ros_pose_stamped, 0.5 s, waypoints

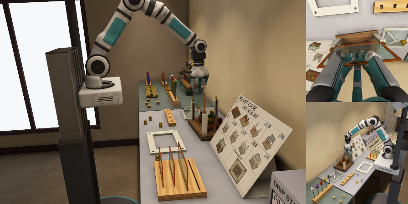R 601 26 1065, 4 0 -100, 88 48 4, 1, tips 0 -13 144, 10 -8 144, 7 6 148, -1 3 148, -8 -2 148. Base. Camera 158 -1187 1430, 14 94 -31, 99 -16 -5
pose: {position: {x: 0.6013, y: 0.0259, z: 1.0653}, orientation: {x: 0.512, y: 0.859, z: 0.011, w: 0.017}}
gripper: {position: 0.0013}
thumb: {thumb_x: 0.0000, thumb_y: -0.0128, thumb_z: 0.1442}
index: {index_x: 0.0095, index_y: -0.0078, index_z: 0.1443}
middle: {middle_x: 0.0074, middle_y: 0.0062, middle_z: 0.1476}
ring: {ring_x: -0.0007, ring_y: 0.0034, ring_z: 0.1482}
little: {little_x: -0.0077, little_y: -0.0018, little_z: 0.1482}
base: {forward: 0.0000, left: 0.0000, turn_left: 0.000}

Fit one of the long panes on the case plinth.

pose: {position: {x: 0.6018, y: 0.0267, z: 1.0106}, orientation: {x: 0.512, y: 0.859, z: 0.011, w: 0.017}}
gripper: {position: 0.0501}
thumb: {thumb_x: 0.0000, thumb_y: 0.0178, thumb_z: 0.1192}
index: {index_x: -0.0281, index_y: 0.0092, index_z: 0.1043}
middle: {middle_x: -0.0211, middle_y: -0.0295, middle_z: 0.0975}
ring: {ring_x: 0.0265, ring_y: -0.0370, ring_z: 0.0957}
little: {little_x: 0.0374, little_y: 0.0129, little_z: 0.0953}
